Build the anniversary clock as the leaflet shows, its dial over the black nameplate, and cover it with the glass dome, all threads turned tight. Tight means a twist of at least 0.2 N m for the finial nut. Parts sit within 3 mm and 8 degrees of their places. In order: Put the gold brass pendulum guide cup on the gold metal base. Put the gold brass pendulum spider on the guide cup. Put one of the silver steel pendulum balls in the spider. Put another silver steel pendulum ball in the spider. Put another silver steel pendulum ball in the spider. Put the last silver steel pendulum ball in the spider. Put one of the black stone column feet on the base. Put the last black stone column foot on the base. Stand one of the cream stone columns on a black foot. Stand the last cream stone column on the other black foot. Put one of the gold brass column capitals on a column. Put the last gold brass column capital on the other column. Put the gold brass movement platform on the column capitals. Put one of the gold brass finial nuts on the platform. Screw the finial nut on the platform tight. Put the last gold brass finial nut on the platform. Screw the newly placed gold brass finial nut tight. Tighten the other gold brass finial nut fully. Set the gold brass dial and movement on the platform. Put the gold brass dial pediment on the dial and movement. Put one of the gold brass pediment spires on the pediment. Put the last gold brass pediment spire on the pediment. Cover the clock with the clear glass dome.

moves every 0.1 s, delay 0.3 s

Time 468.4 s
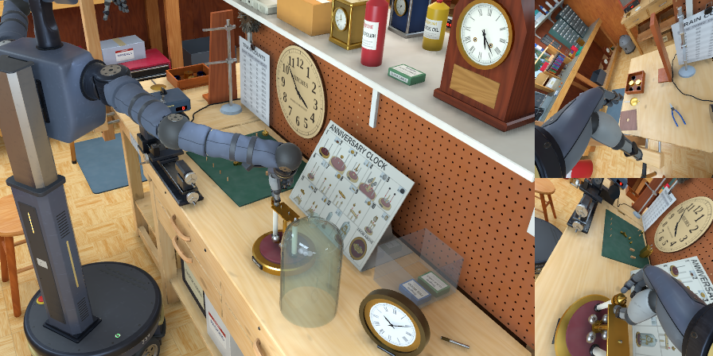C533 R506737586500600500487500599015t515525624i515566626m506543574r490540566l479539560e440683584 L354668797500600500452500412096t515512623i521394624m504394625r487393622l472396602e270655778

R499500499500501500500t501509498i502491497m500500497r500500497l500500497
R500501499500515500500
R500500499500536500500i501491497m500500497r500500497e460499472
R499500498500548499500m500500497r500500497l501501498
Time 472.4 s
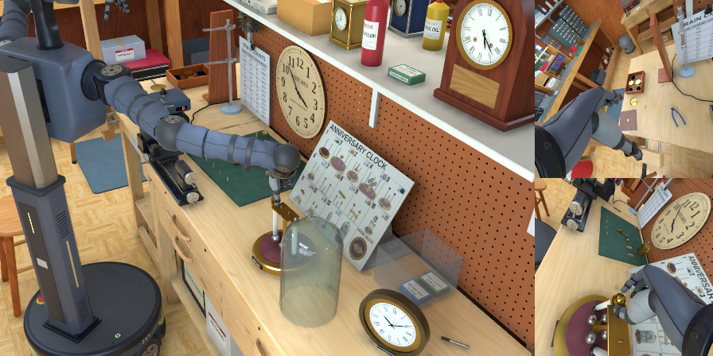C533 R507737586501600501492500600016t515525624i515569625m506543574r490540566l478539559e438683582 L355668798500600500452500412096t515512623i521394624m504394625r487393622l472396602e270655778

Ri500496500
Ri500495500
hold
Ri501495500
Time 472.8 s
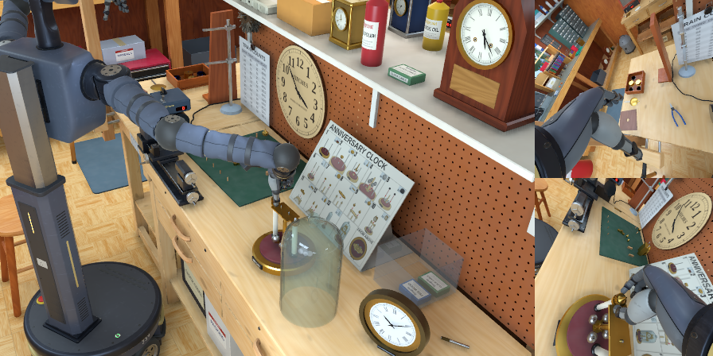C533 R507737586500600500492500600014t515525624i515566625m506543574r490540566l478539559e438683582 L355668798500600500452500412096t515512623i521394624m504394625r487393622l472396602e270655778

Rt500503499i500497499
Rt500508499i501493498m500500498r500501498l501500498
Rt500508498i501493497m500500497r500500497
Rt500508499i501492498m500500497l501500497
R500500499500509500500m500500497r500500497
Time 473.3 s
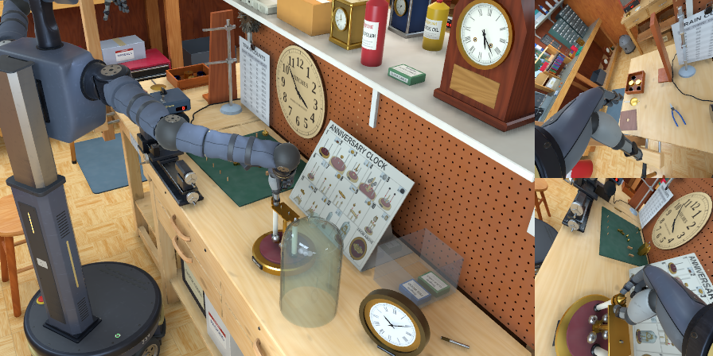C533 R507737586500600500492500600012t515526624i515563626m506543574r490540566l478539559e438683582 L355668798500600500452500412096t515512623i521394624m504394625r487393622l472396602e270655778

R500500499500529500500m500500497r500500497l500500498e468500478
R500500499500545500500m500500497l500500498
R499500499500551500500t502507498m500500497r500500497l500500498
R500500499500551499500e452485477
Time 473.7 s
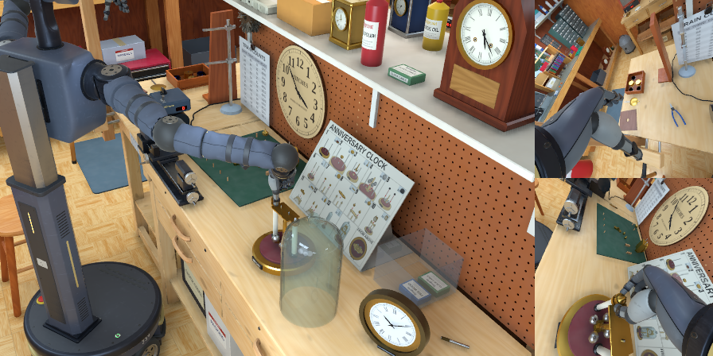C533 R507738586500600499512501599010t514528624i515562625m507543570r490540562l479539556e432683578 L355668798500600500452500412096t515512623i521394624m504394625r487393622l472396602e270655778

R500500499500548499500t504507499m500500497r500501497l501501498
R499499499501545499500
R499499499501539499500
R500499499500533499500m500501498r499501499l500501499
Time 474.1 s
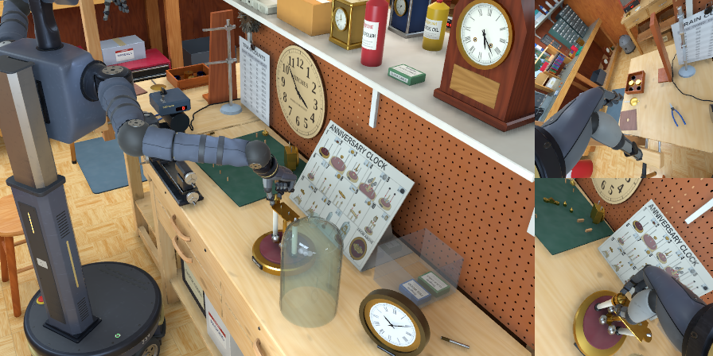C533 R507738586499600499570501571010t513528624i515563626m507543567r490540559l479539554e416680570 L355668797500600500452500412096t515512623i521394624m504394625r487393622l472396602e270655778

R500500499500530499500
R499500500500519499500
R499500502500507500500t504507498r500501499l500500499
hold
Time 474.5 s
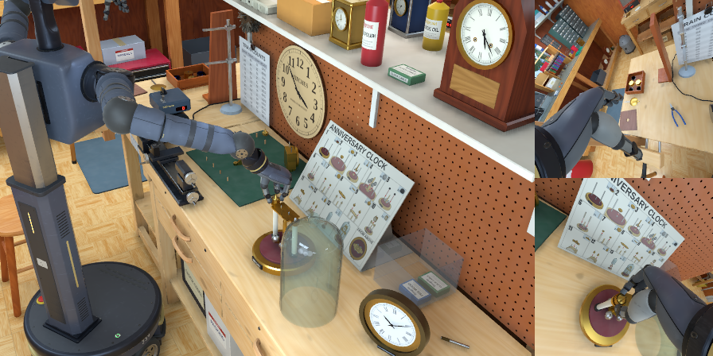C533 R507737585500600500599500517011t514528625i515563626m507544564r490541557l479541552e411658570 L355668797500600500452500412096t515512623i521394624m504394625r487393622l472396602e270656778

hold
Rt502505499i501493498
Rt500502500i500497500
Rt499499500i500501500
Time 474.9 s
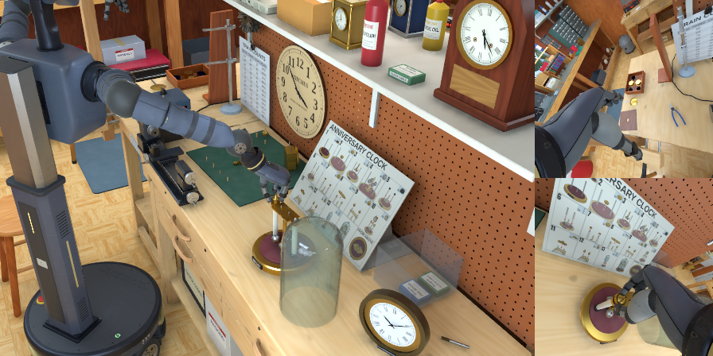C533 R507737585500600500599500511011t515528624i515563626m507545564r490542557l478541551e412654572 L355668798500600500452500412096t515512623i521394624m504394625r487393622l472396602e270656778

Rt500498500i500502500
Rt500497500i500503500
Rt500496500i500503500
Rt500499500
Ri500502499m500499504r500498503l501498502
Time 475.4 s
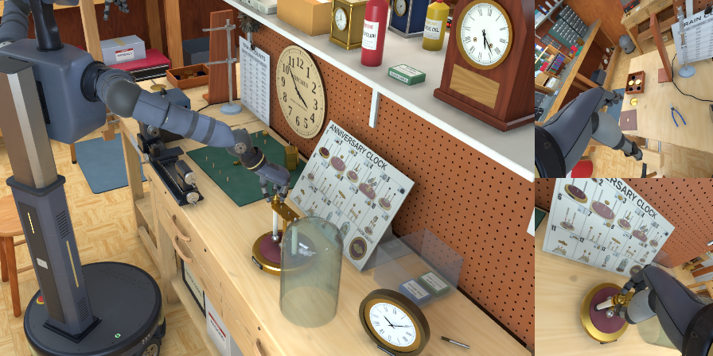C533 R507737585500600500599500511013t515527624i515565626m507544564r490542557l478541551e412654572 L355668798500600500452500412096t515512623i521394624m504394625r487393622l472396602e270656778

R500500500500499500500r500498506l500498505
R500500500500489500500m500499504r500499506l500500504
R500500499500478500500m500500507r500500504l500500503
R500500499500472500500r500500502l500500502
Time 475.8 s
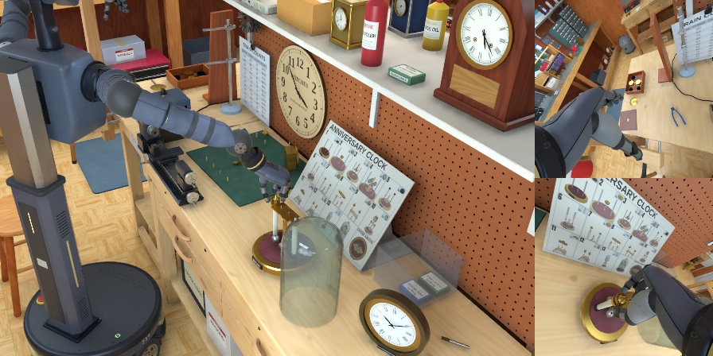C533 R507738585500600500599500511016t515525624i515568626m507544565r490541558l479540552e412654572 L355668798500600500452500412096t515512623i521394624m504394625r487393622l472396602e270656778

R500500500500472500500r500500502
R500500501500482500500m499500502r500500502l500500502
R500499501500493500500r500500502
Rr500500502l501500502
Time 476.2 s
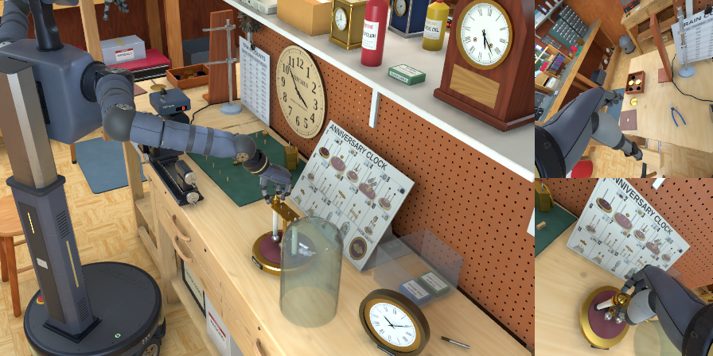C533 R507738585500600500590500543016t515525624i515569625m507543573r490540563l478539557e409669568 L355668797500600500452500412096t515512623i521394624m504394625r487393622l472396602e270656778

hold
hold
hold
R500501499
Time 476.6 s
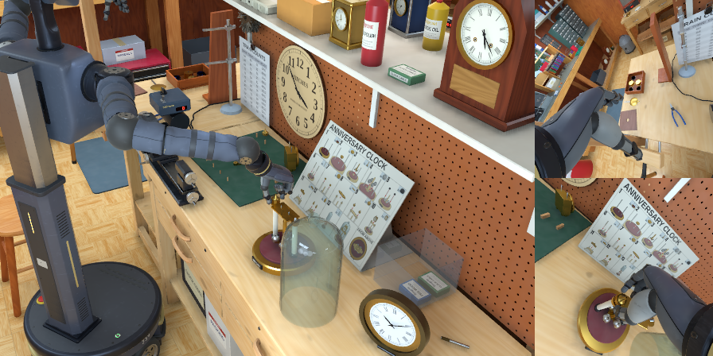C533 R507737586500600500585500553016t515525624i515569625m506543574r490540566l479539559e410675567 L355668798500600500452500412096t515512623i521394624m504394625r487393622l472396602e270656778

R500501499
hold
R500500500
hold
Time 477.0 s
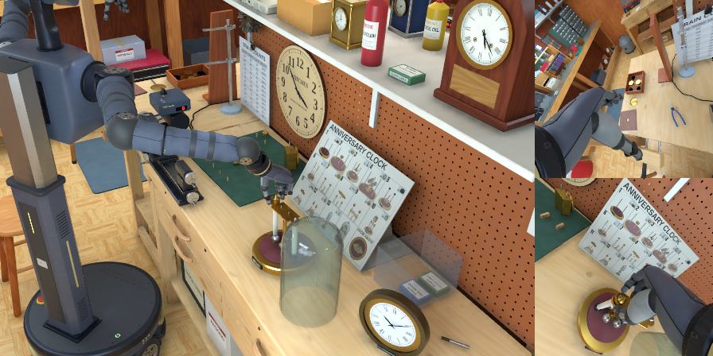C533 R507738585500600500585500553016t515525624i515569625m506543574r490540566l479539559e410675567 L355668798500600500452500412096t515512623i521394624m504394625r487393622l472396602e270656778

hold
R499500501493500496500
R499501502486501492500
R498500503484501490500
R497500503485500490500
R498501503486500491500
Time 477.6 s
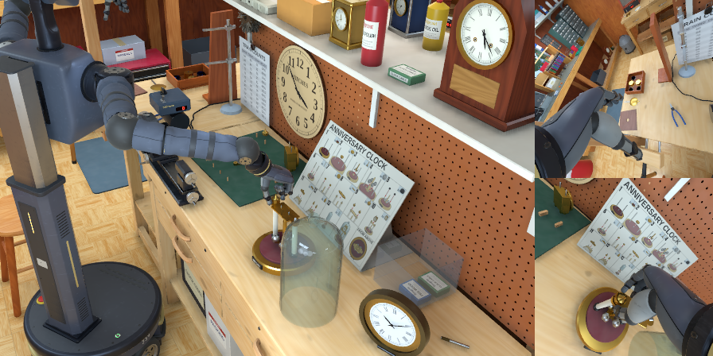C533 R507738585502600496585500553016t515525624i515569625m506543574r490540566l479539559e409673567 L355668798500600500452500412096t515512623i521394624m504394625r487393622l472396602e270656778

R499501503487500492500
R498502504488499493500e503486505
R498502503488499493500e491516493
R498501501487500492500
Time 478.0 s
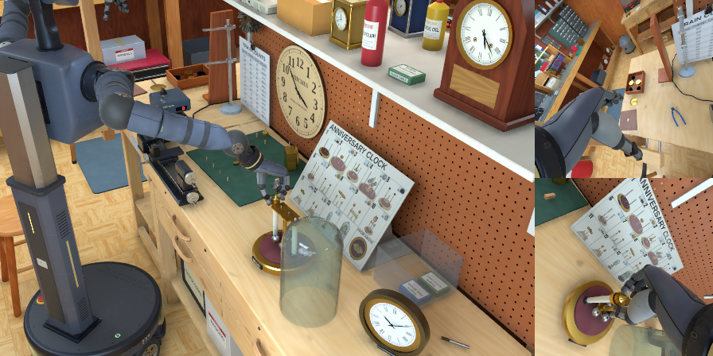C533 R507738585517595473586500552016t515525624i515569625m506543574r490540566l479539559e409659569 L354668798500600500452500412096t515512623i521394624m504394625r487393622l472396602e270656778

R498501500486500491500
R499502501485500490500
R500502503484500490500
R500502503483500490500
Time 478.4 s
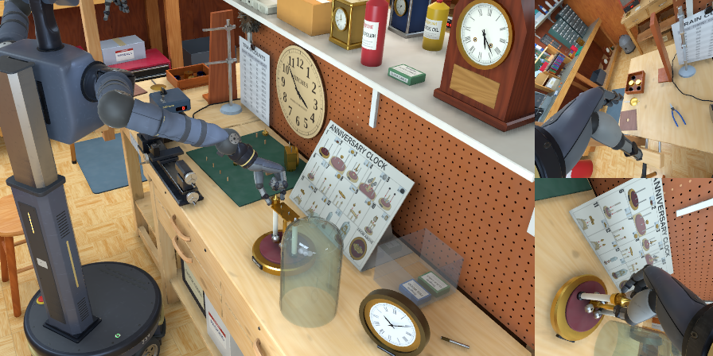C533 R506738586527586456585500552016t515525624i515569625m506543574r490540566l479539559e406662568 L355668798500600500452500412096t515512623i521394624m504394625r487393622l472396602e270656778

R499502502483500490500e501519499
R499503501484500490500e508506501
R499503501484500490500e514497503
R499503502484500491500e519494505
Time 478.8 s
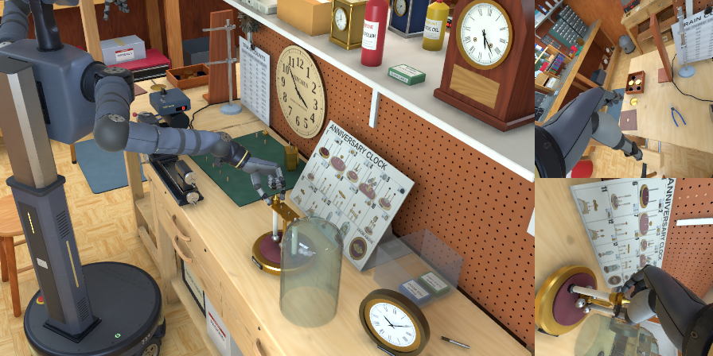C533 R506739586538568437585500552016t515525624i515569625m506543574r490540566l479539559e403676565 L355668798500600500452500412096t515512623i521394624m504394625r487393622l472396602e270656778

R500503502484500491500e522493506
R500503502485500491500e525493508
R500502501491500494500
hold
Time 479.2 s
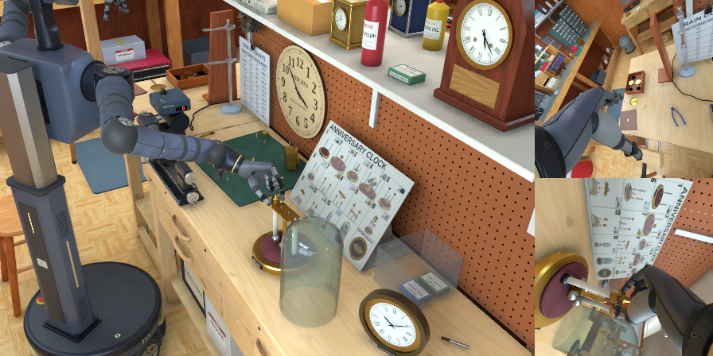C533 R506739586547545424585500552016t515525624i515569625m506543574r490540566l479539559e408677567 L355668798500600500452500412096t515512623i521394624m504394625r487393622l472396602e270656778

R499499499
hold
hold
hold
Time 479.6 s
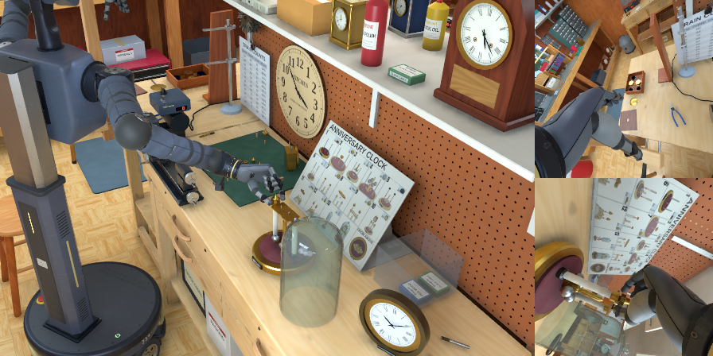C533 R506740587550529418585500552016t515525624i515569625m506543574r490540566l479539559e415675569 L355668798500600500452500412096t515512623i521394624m504394625r487393622l472396602e270656778

hold
R500500501
hold
hold
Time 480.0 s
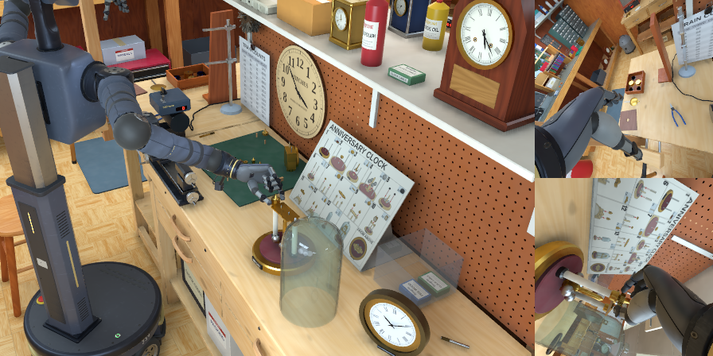C533 R506739587550529418585500552016t515525624i515569625m506543574r490540566l479539559e414675569 L355668798500600500452500412096t515512623i521394624m504394625r487393622l472396602e270656778

hold
Rt500505500i500496500
hold
Rt500505500i500496500
Rt500499500i500496500
R500500499i500496500
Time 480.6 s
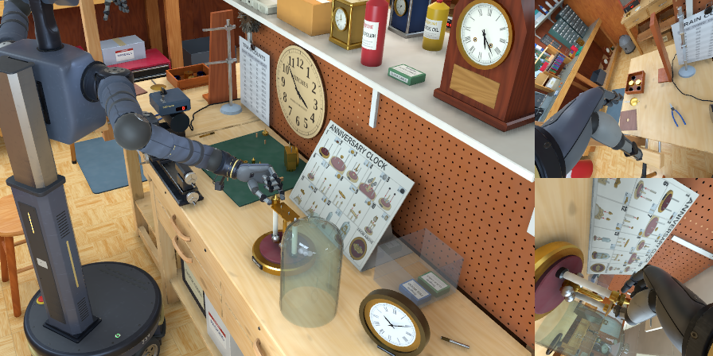C533 R506739587550529418585500552014t515527624i515567625m506543574r490540566l479539559e415675569 L355668798500600500452500412096t515512623i521394624m504394625r487393622l472396602e270656778

Ri500495500
Rt501514497i501489497m500501499r500500499l500500499
Rt503526491i504478491m500500497r500500497l500500497
Rt504535486i506470485
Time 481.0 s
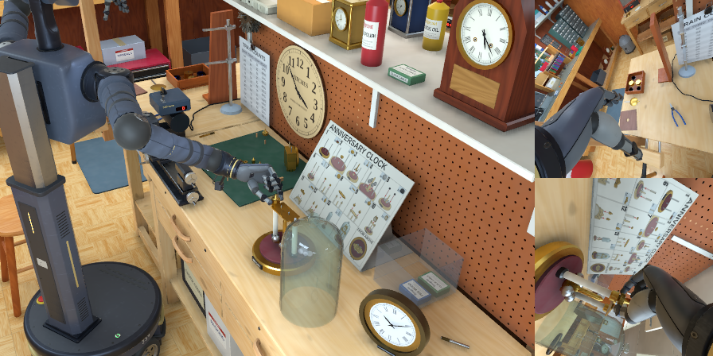C533 R506739587550529419585500552012t515526625i515564626m506543574r490540566l479539559e415675569 L355668798500600500452500412096t515512623i521394624m504394625r487393622l472396602e270656778

Rm500500497r500500497
Ri505469485m500500497r500500497l501501498
Rm500500497l501501498
R500499501500503500500m500500497r500500497l501501498
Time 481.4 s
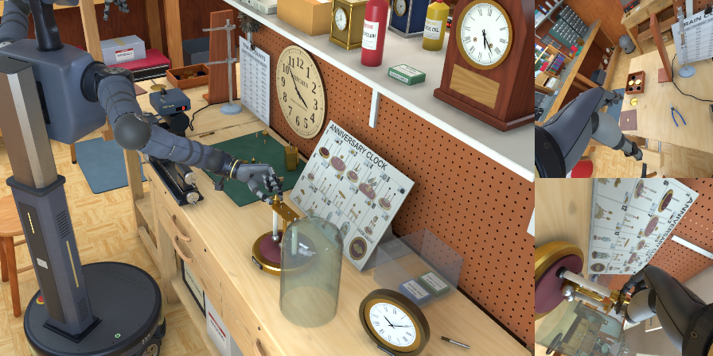C533 R506739586550529418585500552008t515530624i515562625m506543571r490540563l479539557e414675569 L355668798500600500452500412096t515512623i521394624m504394625r487393622l472396602e270656778

R502500501500510500500m500500497r500500497l500500498
R503500501500515500500
R503500502500516500500m500500497r500501497l500500498
R503500501500516500500
R502500501500516500500
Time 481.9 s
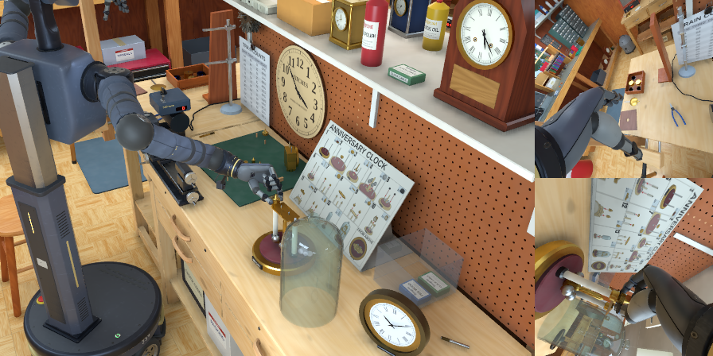C533 R506739587544529415589500546008t515530624i516562625m506544567r490540560l479540554e417677570 L355668798500600500452500412096t515512623i521394624m504394625r487393622l472396602e270656778

R502500501499516500500t504534486m500501498r499501499l500501499
R503500501499517500500
R503500500500517500500
R502500500500516500500r500501499l500501499
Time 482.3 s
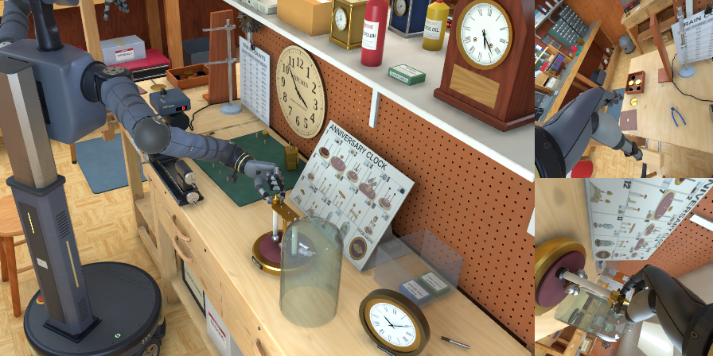C533 R507739587523530407597499524008t515529624i516562625m506544564r490541557l479540552e427681574 L355668798500600500452500412096t515512623i521394624m504394625r487393622l472396602e270656778

R502500500500516501500
R502500500500517501500
R502499500500513500500t502519495i502485495
R500499500500506500500t501500500i500499500r500500501l500499501
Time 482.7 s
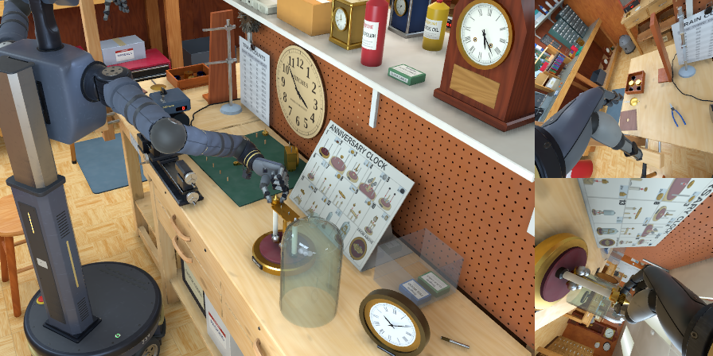C533 R507739587500529404600499500009t515529625i516561625m506545563r490542557l478542551e436685581 L355668798500600500452500412096t515512623i521394624m504394625r487393622l472396602e270656778

Rt500499500i500502500
Rt500498499i500503500
Rt500497500i500503500
Rt500496500i500504500m500499503r500499502l501500501
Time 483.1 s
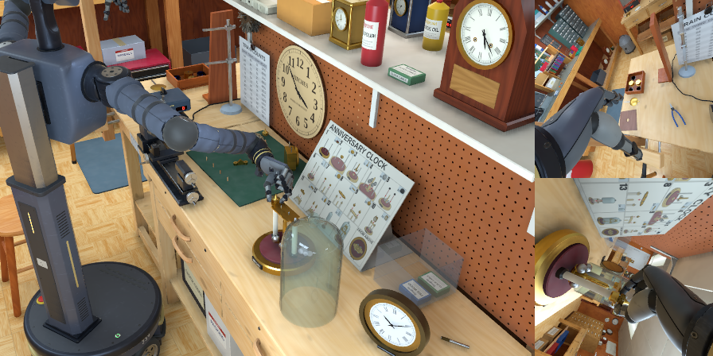C533 R507739587483529406598500482012t514527625i516563625m506545563r490542556l478542551e442686586 L355668798500600500452500412096t515512623i521394624m504394625r487393622l472396602e270656778

Rt500498500i499505500m500499506r500498504l500500503
Ri499503500r500499504l500500504
R499500501500496500500i499500500m500500506
R498499501500488500500t501501500i500499500m500500506r500500502l501498504
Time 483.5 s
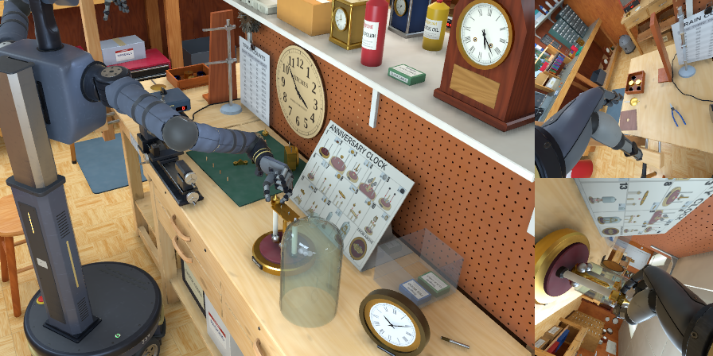C533 R507739587483529406598500482017t514524625i516567625m506544564r490542558l478541552e442686586 L355668798500600500452500412096t515512623i521394624m504394625r487393622l472396602e270656778

R497498500500483500500r500500502
R496499499500481500500m500500502r500500502l501499503e476494481
R496500499500481500500m500500501r500500502e475494482
R496500500500481500500m500500501r500500502l500500501e475490483
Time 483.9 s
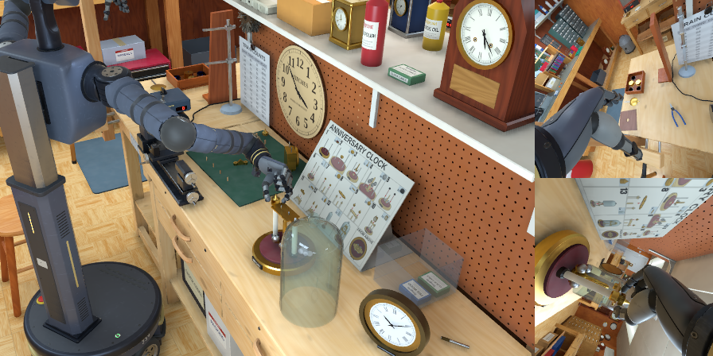C533 R507739587491529405600500490017t514524624i515569625m506543571r490541561l478541556e440685584 L355668798500600500452500412096t515512623i521394624m504394625r487393622l472396602e270656778

R497500500500481500500r500500502e475490485
R497501499500481500500
R497501499501486500500
R498501499501494500500
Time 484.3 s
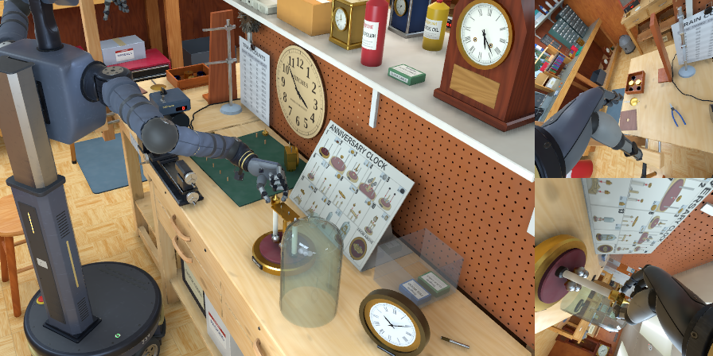C533 R506739587522529407597500523016t515525625i515569625m506543574r490541564l479539559e426681574 L355668798500600500452500412096t515512623i521394624m504394625r487393622l472396602e270656778

R500500500500498500500
hold
R500500500t500505500i500496500
hold
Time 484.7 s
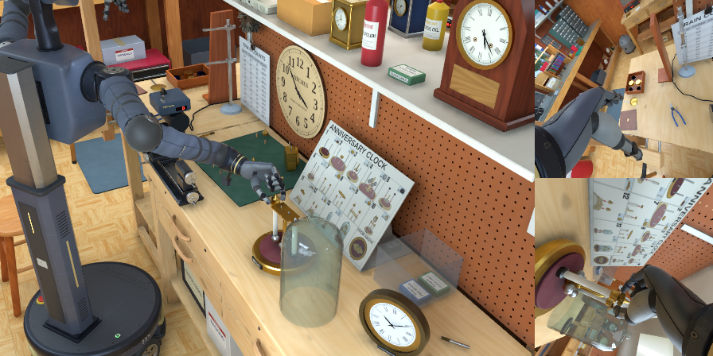C533 R506739587536529412592500538016t515525625i515569625m506543574r490541565l478539559e421678571 L354668797500600500452500412096t515512623i521394624m504394625r487393622l472396602e270656778

Rt500505500i500496500
Rt500500499i500496500
Ri500496500
Rt500507499i500495499
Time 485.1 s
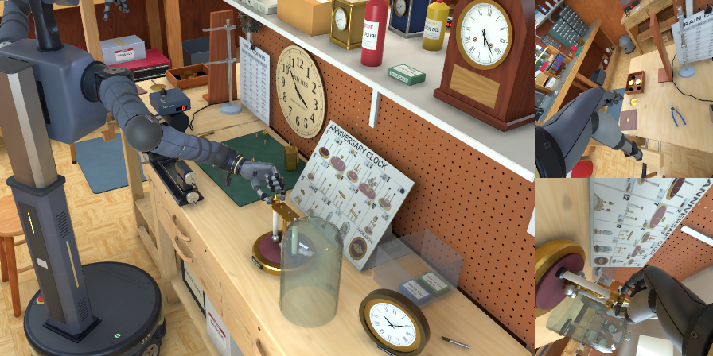C533 R506739587537529412592500539013t515527625i515567625m506543574r490541565l478539559e421678571 L355668798500600500452500412096t515512623i521394624m504394625r487393622l472396602e270656778

Rt501521494i502484494m500500498r500500498l501500498
Rt503532488i504474488m500500497r500500497
Rt504535485i506471486m500500497l501500497
Rm500500497r500500497
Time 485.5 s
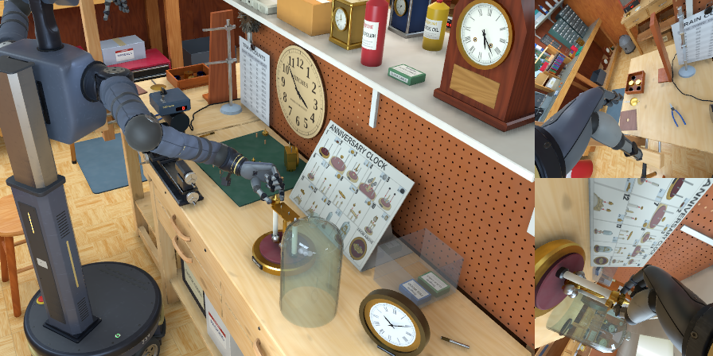C533 R506739587537529412592500539012t515527624i515564626m506543574r490541565l478539559e421678571 L355668798500600500452500412096t515512623i521394624m504394625r487393622l472396602e270656778

R502502497500504500500m500500497r500500497l501500498
R505501495499511500500t503526489i502477490m500500497l500500498
R505500493499516500500t503523490i504479491m500500497r500500497l500500498 L502499498
R505501493500518500500t502518493i503484494m500500497l500500498 L502499498
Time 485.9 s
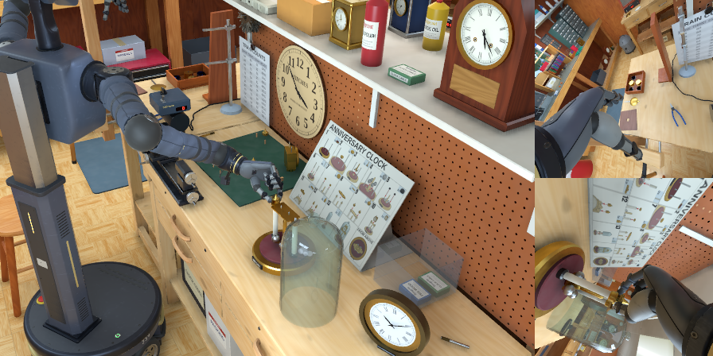C533 R506739588537530412592500538000t516536622i517558623m506543570r490541562l479539556e422679572 L354668798500600500452500412096t515512623i521394624m504394625r487393622l472396602e270656778

R504501492500518500500t501513495i502489496r500501498l500501498
R503501492500518500500t500509497i501493497m500501498l500501499
R502502490500518500500t499503499i500499499m500501500r499501500l500501500
R502501490499518500500t499499500i499502500m500500502r500500502l500500502
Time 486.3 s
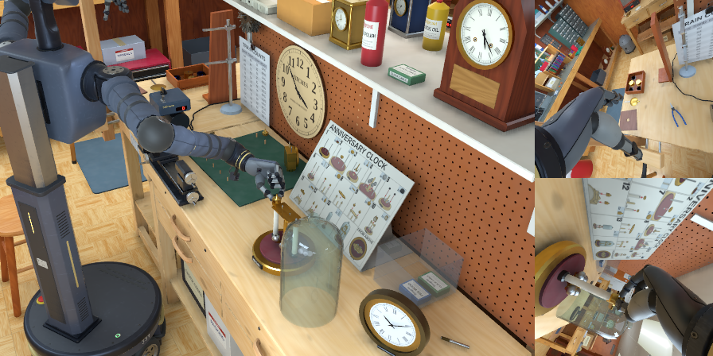C533 R507739589520529406598500520000t516537622i516557623m506543567r490540559l479539554e429682576 L354668798500600500452500412096t515512623i521394624m504394625r487393622l472396602e270656778

R501501490499518500500
R501501490500517500500m500500503r500500503l501499502
R501501491500514500500i500499500m500500501r500500501l501500500
Rt499502500m500500498r500500498l500500499
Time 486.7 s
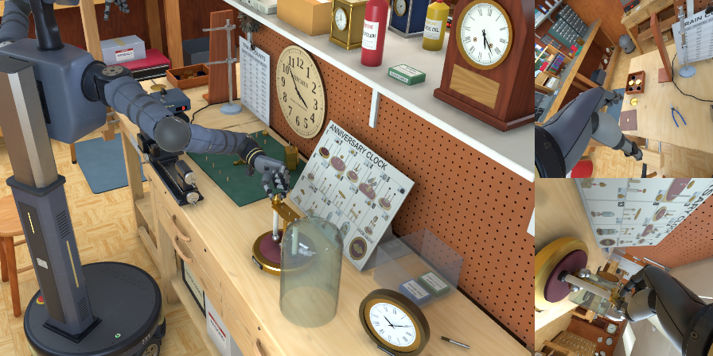C533 R507739589492529405600500492001t517536622i516559623m507544567r490541559l478540554e441685585 L355668798500600500452500412096t515512623i521394624m504394625r487393622l472396602e270656778

Rt499501500i500501500m500500498r500500498
R498500492t499500500i500502500
Rt499499499i500504500
L499499498
